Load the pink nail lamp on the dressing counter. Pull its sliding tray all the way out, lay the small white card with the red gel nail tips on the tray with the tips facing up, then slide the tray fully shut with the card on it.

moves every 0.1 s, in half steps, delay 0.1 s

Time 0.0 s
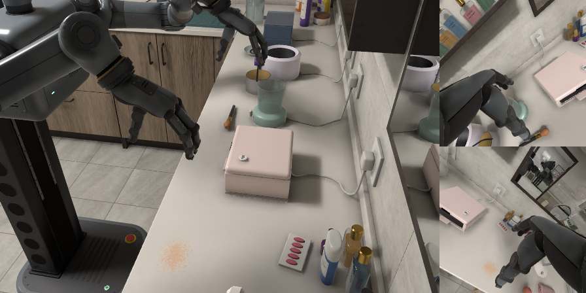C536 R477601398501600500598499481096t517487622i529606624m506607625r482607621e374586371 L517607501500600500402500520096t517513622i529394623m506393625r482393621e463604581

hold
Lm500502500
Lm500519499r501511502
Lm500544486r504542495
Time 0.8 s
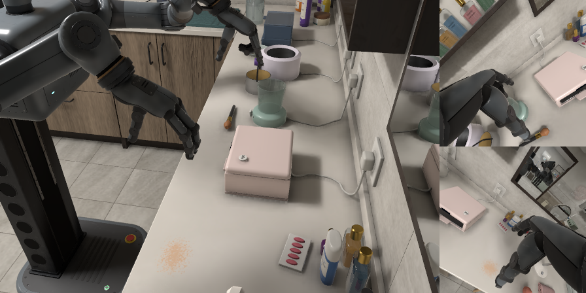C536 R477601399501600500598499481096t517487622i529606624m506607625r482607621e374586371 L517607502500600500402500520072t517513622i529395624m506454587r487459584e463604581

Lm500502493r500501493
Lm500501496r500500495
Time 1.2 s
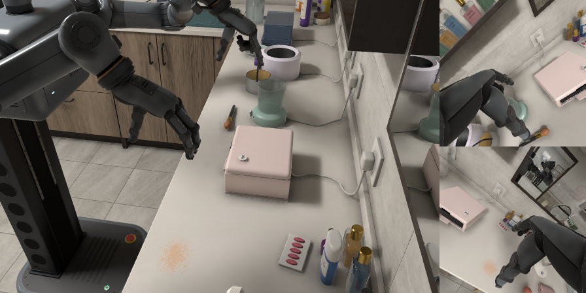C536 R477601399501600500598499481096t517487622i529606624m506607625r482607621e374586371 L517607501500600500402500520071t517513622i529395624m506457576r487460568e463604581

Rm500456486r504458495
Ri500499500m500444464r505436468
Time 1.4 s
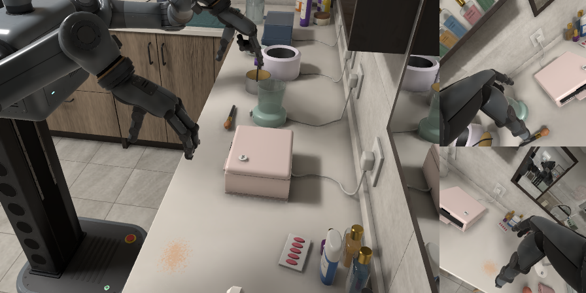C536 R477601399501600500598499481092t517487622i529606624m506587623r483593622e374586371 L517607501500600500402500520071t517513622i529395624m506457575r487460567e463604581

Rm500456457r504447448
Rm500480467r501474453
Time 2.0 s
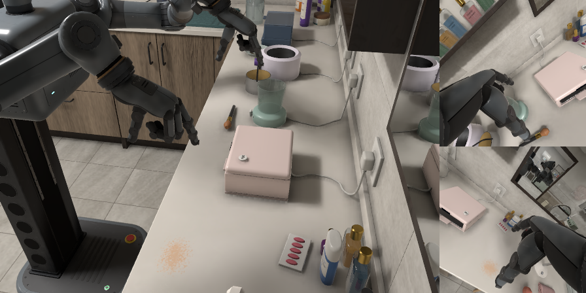C536 R477601399501600500598499481071t517487622i529605624m506544577r487540568e374586371 L517607501500600500402500520071t517513622i529395624m506457575r487460567e463604581

R513506515500496498500t500511502i498484501 L492508495502506496500t500489502i498517502
R524512528500492496500t500512502i499487500 L483516489503514492500t500488501
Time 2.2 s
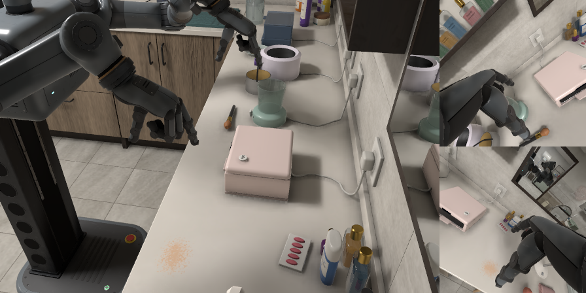C536 R479602400501600500598499483061t517492623i528595625m506544575r487540567e375586371 L516608501502600500402502522061t517508623i528405626m506457575r487460567e463604582

R535520541500490494500t500511500i500497500 L475522486507520487500t500488500i499508499
R548526554501486492500t500503499i500499499 L469530482511524485500t500491499i500502499
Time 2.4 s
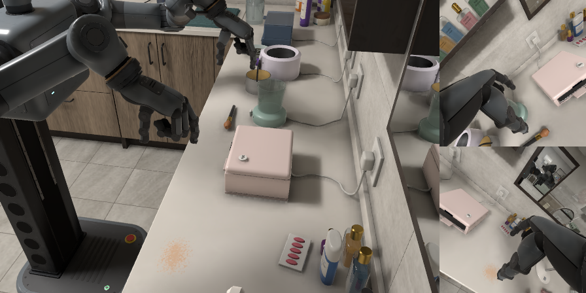C536 R482604404503600500599497486051t517500624i528590625m506544575r487540567e378587371 L514610499507600503404505529049t517500624i527412625m506457575r487460567e462605583

R557530566501482490500t500502499 L464534479511528481500t500495500i500501500
R562532573501480488500t500502500i500496500 L460538475510530479500t500496500i500503500m500500499r500500499
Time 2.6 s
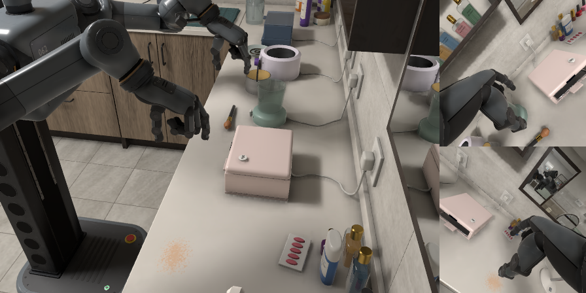C536 R488607411506600501600494493049t517501623i527589624m506544575r487540567e385592371 L510614497514599506408511539044t517495623i527412625m506457575r487460567e461607585

R564534575501480488500t500502500i500500499 L460538475510532479500t500499500i500501500
R562534573501480488500i500501500 L464536475513532481500
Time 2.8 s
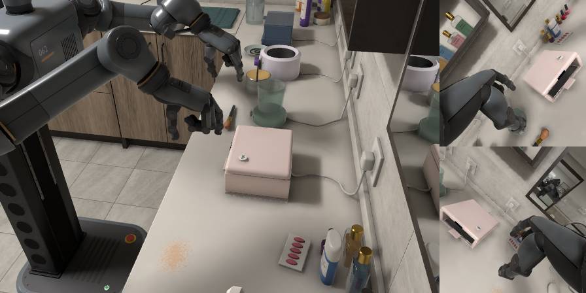C536 R496611419510599502599490500047t517503623i527588624m506544575r487540567e393597373 L506618495523597508415516550042t517494623i527414625m506457575r487460567e459609587

R562534573501480488500i500501500 L466538475513532481500
R562534571501480488500 L468538474511530481500
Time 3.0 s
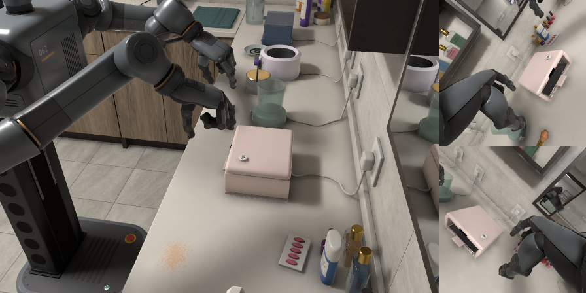C536 R501613425513599503599487506047t517503623i527589624m506544575r487540567e397599374 L504621493529595509420518558042t517494623i527414625m506457575r487460566e458610587

R562534571501480490500 L468538474511530481500
R562536573501482490500 L470538474510532479500
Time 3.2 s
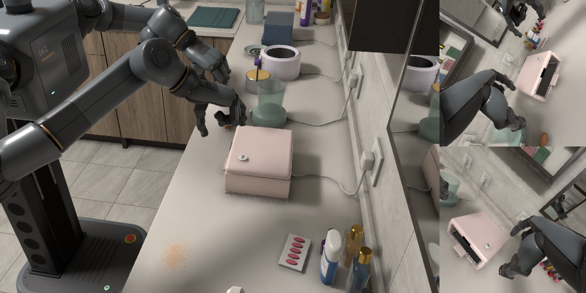C536 R507617433517599504598483513047t517503623i527589624m506544575r487540567e404604377 L501625490537593509429521567043t517494623i527414625m506457575r487460566e457611589

R562538571499484490500 L472538476510532479500
R562540569499488490500 L472540476511532481500
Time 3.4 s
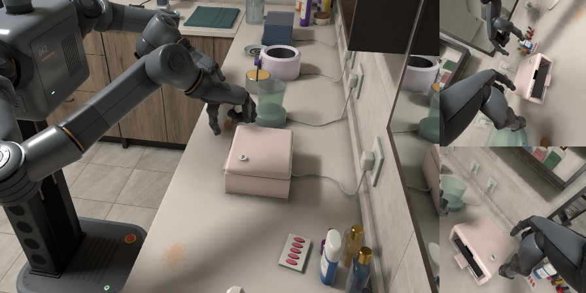C536 R514621441519598505596480520047t517503623i527589624m506544575r487540567e411608381 L498629487545589508440524576043t517494623i527414625m506457575r487460566e456613590

R561542567501490492500 L476540474513530481500
R557542562 L478540474513532481500
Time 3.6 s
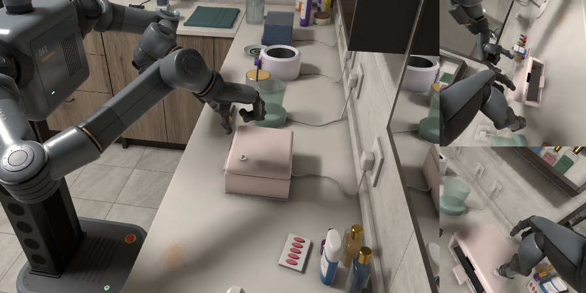C536 R523626451522597506594477525047t517503623i527589624m506544575r487540567e420613389 L495634484554584506453524585043t517494623i527414625m506457575r487460566e454616590

R550538552502498498500 L480540473510532479500e492506507
R539530539 L480538475510532479500
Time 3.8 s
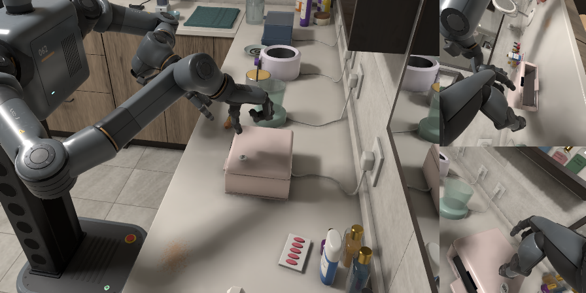C536 R528630457523597506594476526047t517503623i527589624m506544575r487540567e425615394 L493638480561579503465523591043t517494623i527414625m506457575r487460566e453616591

R528522526 L480538473511532481500
R515512513500500498500 L484538473511530481500
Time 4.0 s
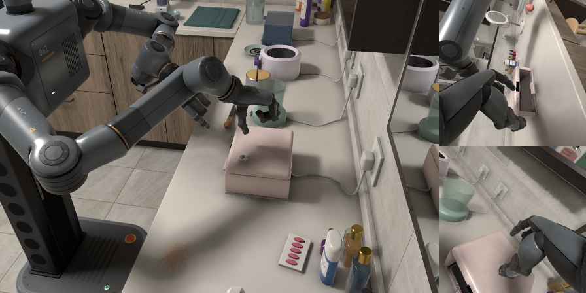C536 R531632460523597507594476526047t517503623i527589624m506544575r487540567e427615396 L491641478566575500475522594043t517494623i527414625m506457575r487460566e453617591

L486540473511530481500
L488536477511528481500
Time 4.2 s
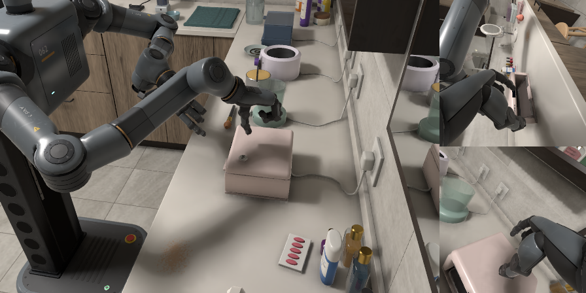C536 R532633461523597506593476526047t517503623i527589624m506544575r487540567e428616398 L489646474572569494491519598043t517494623i527414625m506457575r487460566e452619591

R500500498 L490530481509524485500
L495524484507520489500
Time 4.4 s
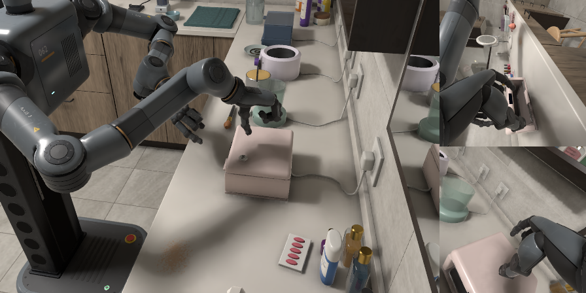C536 R532633461523597506593476526047t517503623i527589624m506544575r487540567e428616398 L489649472575565489501515599043t517494623i527414625m506457575r487460566e452619591

L497518486505516490500
L497512490504510494500
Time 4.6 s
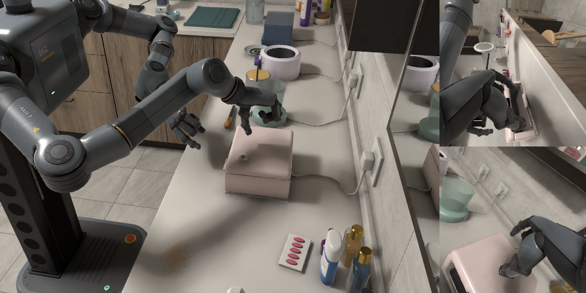C536 R532633461523597506593476526047t517503623i527589624m506544575r487540567e428616398 L488651470577562486507513599043t517494623i527414625m506457575r487460566e452620590

L498506496
L500500500500502500500
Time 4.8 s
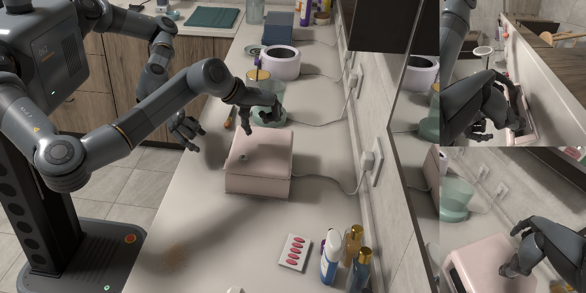C536 R532633461523597507593476526047t517503623i527589624m506544575r487540567e428616398 L488652470577562485509512599043t517494623i527414625m506457575r487460566e452620590

hold
hold
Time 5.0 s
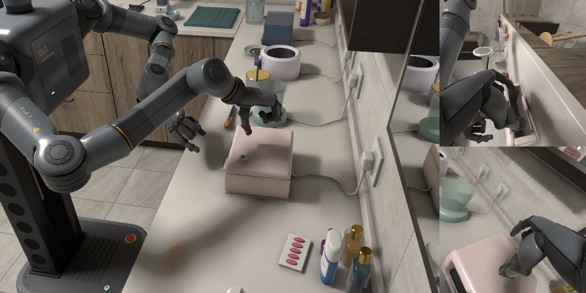C536 R532633461523597507593476526047t517503623i527589624m506544575r487540567e428616398 L488652470577562485510512599043t517494623i527414625m506457575r487460566e452620590

R500502500 L500502498
R500510498 L508506493
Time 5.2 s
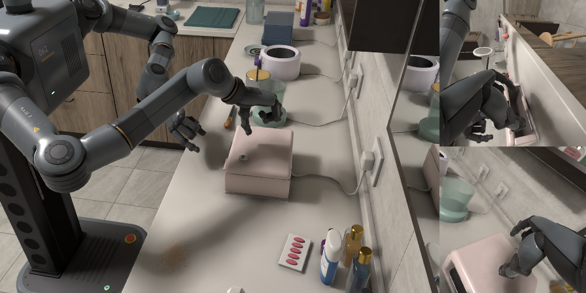C536 R532634461523597506593476526047t517503623i527589624m506544575r487540567e428616398 L488652470577562485510512599043t517494623i527414625m506457575r487460566e452620590

R500518500 L517514485
R500526500 L530524474
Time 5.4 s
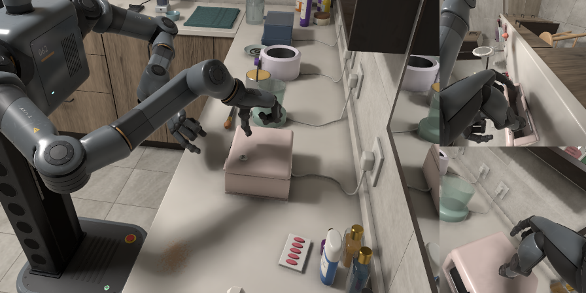C536 R532635461524597506593476526047t517503623i527589624m506544575r487540567e428617398 L490653468577562485510512599043t517494623i527414625m506457575r487460566e453621589

R500530500e494508498 L540534467
R500530498e494508498 L545538464
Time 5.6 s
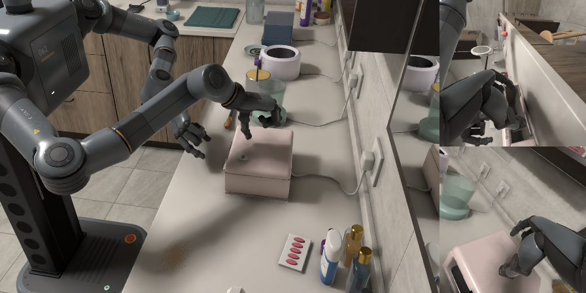C536 R532639461523597506593476526047t517503623i527589624m506544575r487540567e427618398 L494657465577562485510512599043t517494623i527414625m506457575r487460566e454623585

R500524500e496508500 L548534466
R498514500 L544524475
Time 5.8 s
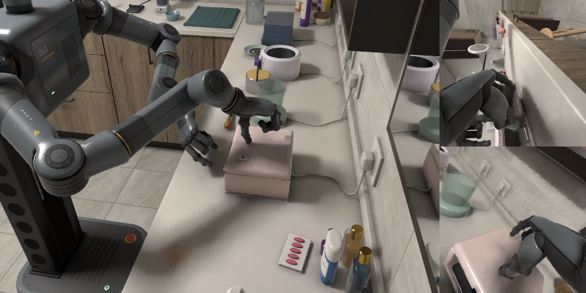C536 R532640461524597507593475526047t517503623i527589624m506544575r487540567e427619398 L499661461577562485510512599043t517494623i527414625m506457575r487460566e456625580

L539512485
L535506491
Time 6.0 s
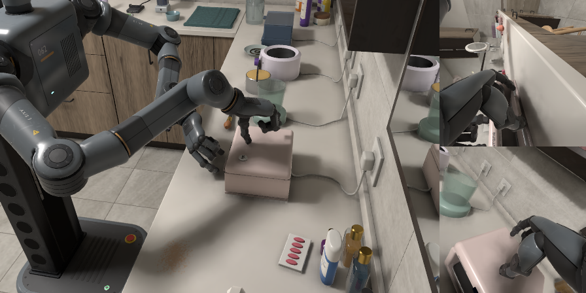C536 R532640461523597506593476526045t516504623i527589624m506544575r487540567e427618398 L503662459577562485510512599043t517494623i527414625m506457575r487460566e456625578

L528502494
L516500499
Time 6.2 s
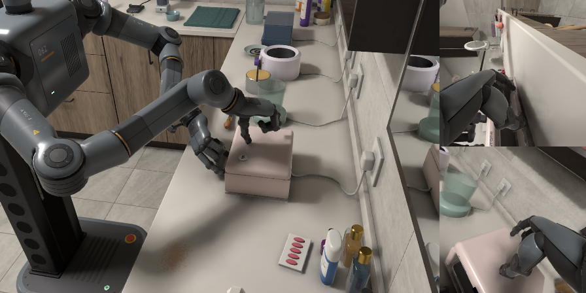C536 R532640461523597506593476526046t516504623i527589624m506544575r487540567e427618398 L506662458577562485510512599043t517494623i527414625m506457575r487460566e457625577

Rt501498499 L508500499
hold
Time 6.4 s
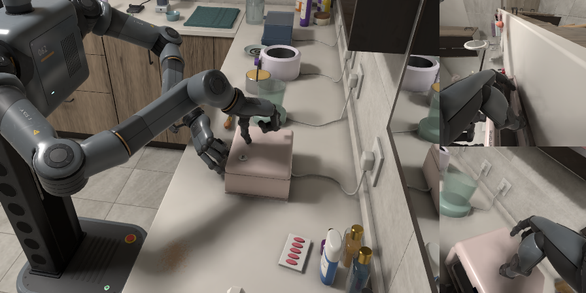C536 R532640461523597506593476526046t516504623i527589624m506544575r487540567e427618398 L507662458577562485510512599043t517494623i527414625m506457575r487460566e457625577

hold
Rt501498500 Lt500498500i500503500
Lt500492500i499509500
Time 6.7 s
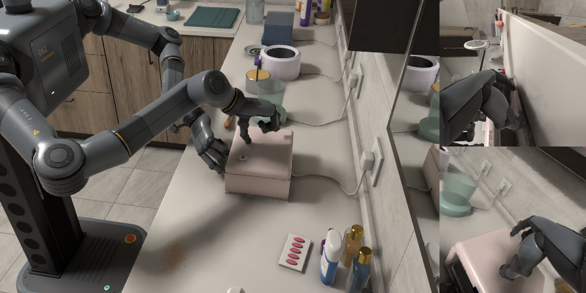C536 R532641461523597506593476526046t517504622i527589624m506544575r487540567e427618398 L507662458577562485510512599043t517494623i527414625m506457575r487460566e457625577

Lt500489500i499512500
Lt500489500i500505500
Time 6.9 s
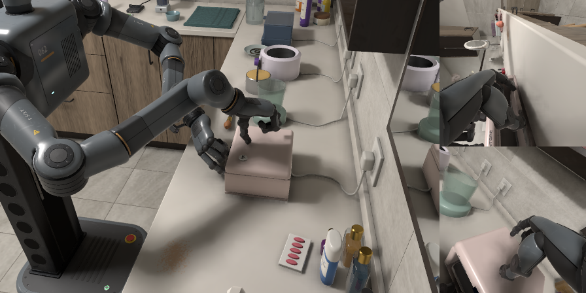C536 R532641461523597506593476526046t517504622i527589624m506544575r487540567e427618398 L507662458577562485510512599036t517490623i527419625m506457575r487460566e457625577

Rt501498501 Lt500501500i500502500
Lt500493499i499512498m500500498r500499499
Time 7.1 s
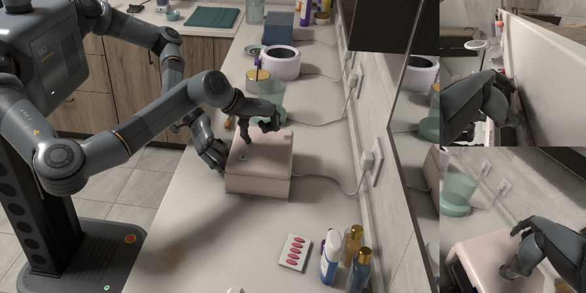C536 R532641461523597506593476526046t517504622i527589624m506544575r487540567e427618398 L507662458577562485510512599029t517484623i526421625m506457575r487460566e457625576

Lt501481497i498524495m500500497r500500497
Lt502470493i497533490m500500497
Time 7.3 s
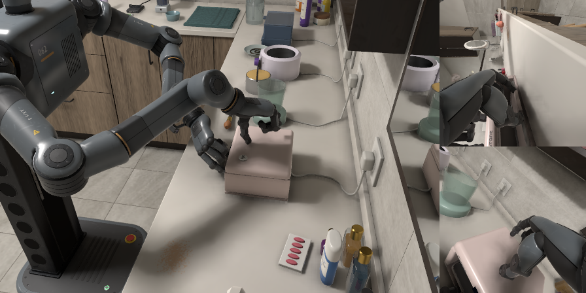C536 R532640461523597506593476526046t517504623i527589624m506544575r487540567e427618398 L507662458577562485510513599028t517484623i526422625m506456574r487460566e457625576

L500500502i498531491m500500497r500500497
Rt500497500 L490500505t503470493i497533490m500500497r500500497
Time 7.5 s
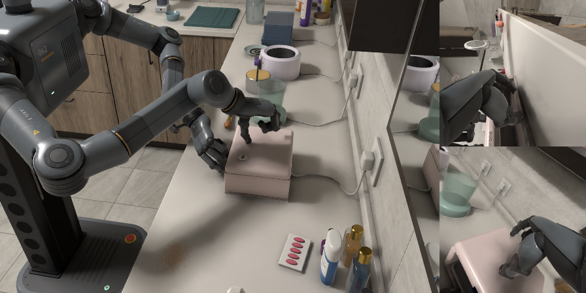C536 R532640461523597506593476526046t517504623i527589624m506544575r487540567e427618398 L507662458577562485510513599026t516483623i526424625m506456572r487460564e457625576

L477502508t504474494i497530491m500500497r500500497e497498510
Rt499497500 L461506511t505480496i498525493m500500497r500500497
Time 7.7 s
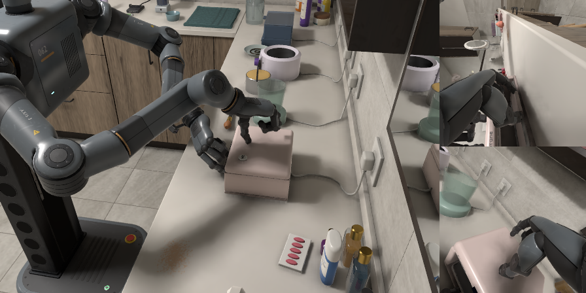C536 R532640461523597507594476526046t519503623i527589624m506544575r487540567e427618398 L506662458578561485510513599019t513478623i526428624m506456570r487460562e457625577

Rt498497500 L447508512t505486497i499518496m500500497r500500497
L439508515t503491499i499512498m500500497
